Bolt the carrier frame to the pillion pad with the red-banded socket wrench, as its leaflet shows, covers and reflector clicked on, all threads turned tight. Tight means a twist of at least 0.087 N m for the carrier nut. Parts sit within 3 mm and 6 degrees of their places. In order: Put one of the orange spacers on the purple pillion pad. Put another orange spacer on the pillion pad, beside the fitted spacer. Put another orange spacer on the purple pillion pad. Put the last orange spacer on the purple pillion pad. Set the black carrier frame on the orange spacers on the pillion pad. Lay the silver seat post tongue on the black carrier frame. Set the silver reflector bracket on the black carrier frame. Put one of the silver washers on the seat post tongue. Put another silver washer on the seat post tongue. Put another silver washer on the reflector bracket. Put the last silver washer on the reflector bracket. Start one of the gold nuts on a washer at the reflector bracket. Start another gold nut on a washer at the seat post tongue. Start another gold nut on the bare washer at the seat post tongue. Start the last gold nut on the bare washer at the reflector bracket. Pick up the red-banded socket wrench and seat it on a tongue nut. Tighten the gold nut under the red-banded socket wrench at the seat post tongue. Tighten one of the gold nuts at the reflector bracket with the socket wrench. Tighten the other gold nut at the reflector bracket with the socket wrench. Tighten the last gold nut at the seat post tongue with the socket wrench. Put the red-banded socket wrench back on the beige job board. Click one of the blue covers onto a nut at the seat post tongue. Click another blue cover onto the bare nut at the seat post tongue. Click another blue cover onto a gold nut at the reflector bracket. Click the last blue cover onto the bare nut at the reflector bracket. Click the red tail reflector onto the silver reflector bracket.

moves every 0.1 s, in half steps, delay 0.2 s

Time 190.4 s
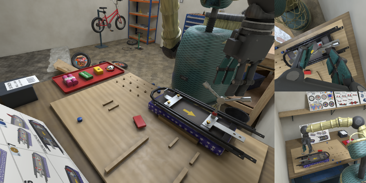C534 R570553342500600501518501402054e529478452

R502500500500392498500e441552474
R498502500500392500500
R500502502500392500500e453550473
R502500502500392498500
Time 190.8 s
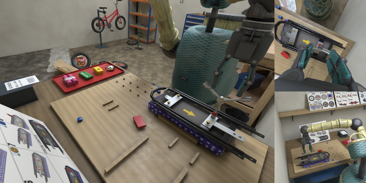C534 R570553342500600500579500439054e515488448

R500502500502392498500e461552472
R500500500500392500500
R502502500500392500500e471552474
R502500500500392498500
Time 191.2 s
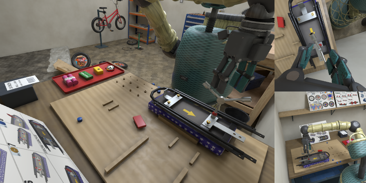C534 R570553342500600501596500527054e505499442

R500502498500392498500e477550475
R502500500500392500500e477550475
R502502502500394500500
R500502500500394498500e485544478
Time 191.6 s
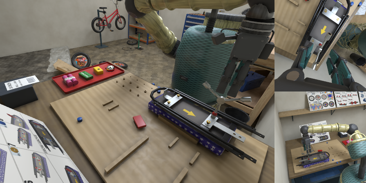C534 R570553341500600500544500590054e499510437

R500502500500396498500e487548476
R500502500500398500500e491544479
R502500500500398500500
R502498500500396498500e495538481
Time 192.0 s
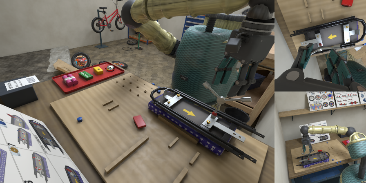C534 R570553342500600500465500594054e496520432

R500500500500396498500e495542479
R500502500500398500500e497538481
R502502500500398500500
R502504500500404498500e501484508
